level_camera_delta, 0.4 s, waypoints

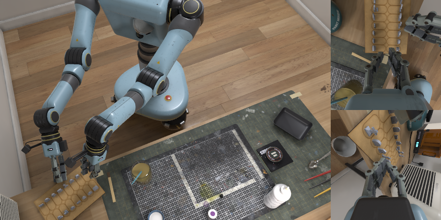R -397 1008 306, 15 59 -79, 11 -80 -58, 0. L -282 980 322, -29 91 -29, -67 2 74, 15. Camera 1788, -1 86 51, 100 2 0

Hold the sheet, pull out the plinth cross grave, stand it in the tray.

R500514499500500500501 L478507525503502501500
